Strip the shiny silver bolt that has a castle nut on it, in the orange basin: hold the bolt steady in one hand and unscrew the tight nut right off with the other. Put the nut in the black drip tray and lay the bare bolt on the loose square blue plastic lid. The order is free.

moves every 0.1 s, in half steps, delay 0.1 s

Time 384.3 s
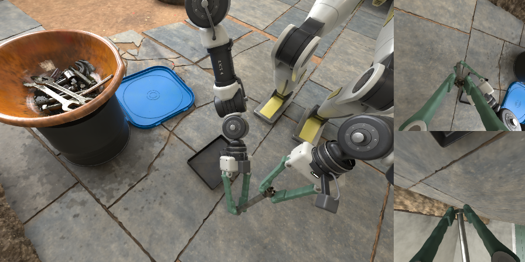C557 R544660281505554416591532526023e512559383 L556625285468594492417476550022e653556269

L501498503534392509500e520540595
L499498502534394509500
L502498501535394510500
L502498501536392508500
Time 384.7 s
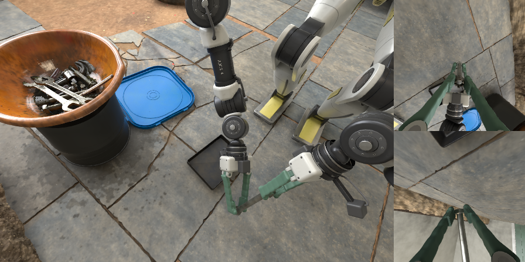C557 R544660281506554416591532527023e513559383 L556625286468594492414468460022e659565292

L500498500536392508500
L499498502535392510500
L499498502535394510500
L499498502535394510500
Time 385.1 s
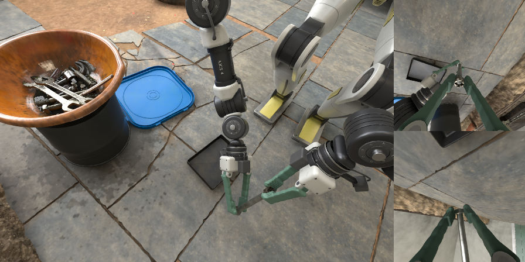C557 R544661281505554416591533527023e513559383 L556625285468594492474483405022e661568307

L499498502536392508500
L499498502536392508500
L499498502535394510500
L499496502534394509500
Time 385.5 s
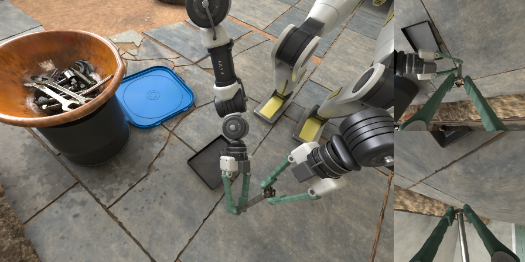C557 R544661281505554416591533526023e513559383 L556625285469595492550509414022e661569316

L499498502535392510500
L499498502535392510500
L499498502534394509500
L499496502532402508500
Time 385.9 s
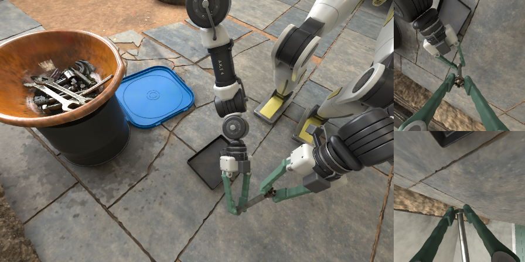C557 R545660281505553416591533526023e513559383 L556625285468594492593530480022e660568323

L497498501528414506500
L499498502519446503500
L499498502506478501500
hold
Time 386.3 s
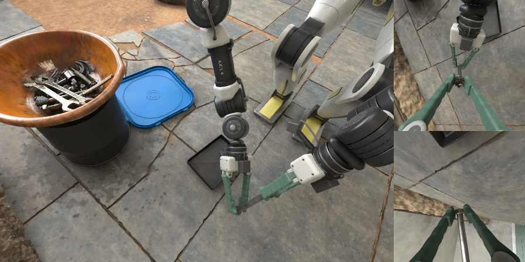C557 R545660281505553416591533526023e513559383 L556625286468594491588533533022e657568326

hold
L499498502501502498500
hold
L500498500
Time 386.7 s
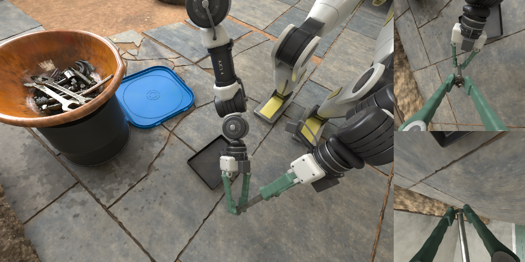C557 R544660281505554416591533526023e513559383 L556625286468594491588533534022e657568326

L500498500500500500518
hold
hold
hold
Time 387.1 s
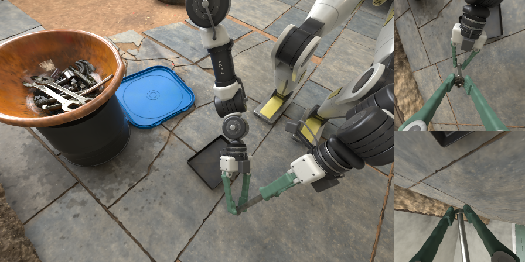C557 R544661281505554416591533526023e513559383 L556624286468594491588533534028e657568326

hold
hold
L500500500500502500500
L500500500492528498500
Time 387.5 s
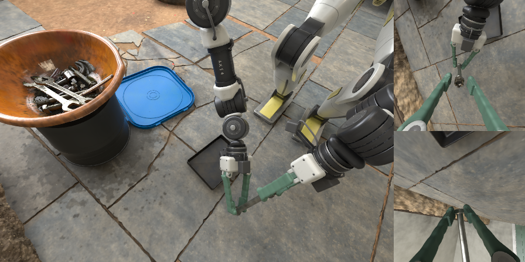C557 R544661281505554416591533526023e513559383 L556624286468594491588533534040e657568326

L500500500480560494500
L501500498471584491500
L500500500466600491500
L500500500466606491500
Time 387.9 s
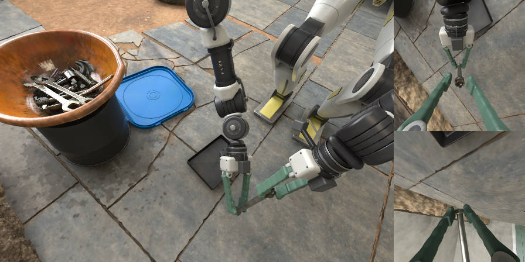C557 R544661281505554416591533526023e513559383 L556624285469595491595531494040e659568322

L500500500466606491500
L499498502466606491500
L500500500466606491500
L500500500466608491500e497500467
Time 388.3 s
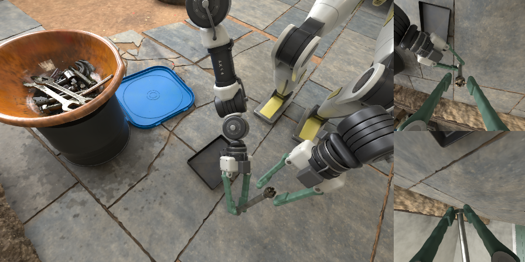C557 R544661281505554416591533526023e513559383 L556624286469595491554510417040e662569314

L500500500465608490500
L500500500465606490500
L499500502467606489500
L500500500467606489500
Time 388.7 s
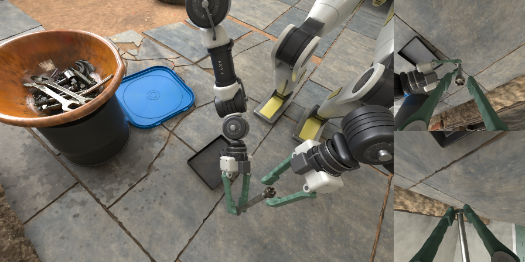C557 R544661281505554416591533526023e513559383 L556624286468594491478483404040e661568304

L500500500467608489500
L500500500466608491500
L497500501465606490500
L500502500465606490500
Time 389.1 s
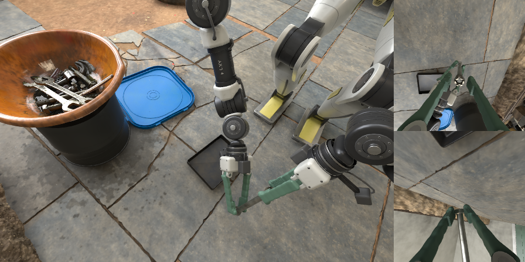C557 R544661281505554416591533526023e513559383 L556624286468594491417468455040e658564289

L500502500467606489500
L500502500467606489500
L499500502467606489500
L500500500465606488500
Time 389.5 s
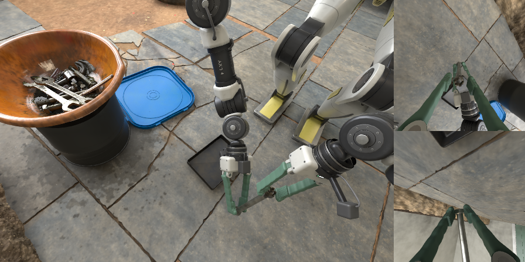C557 R544661281505554416591533526023e513559383 L556624286468594491410473536040e653557270

L500500500466608491500
L500500500466608491500
L500500500467606489500
L500500500469598490500
